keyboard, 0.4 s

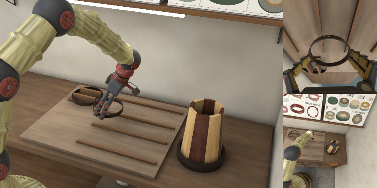R -146 775 1167, -39 91 17, -35 2 -93, 129. Base. Camera 839, 0 52 86, 100 -1 0

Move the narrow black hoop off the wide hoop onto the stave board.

> d26 f26 s29 k1 e2 x10
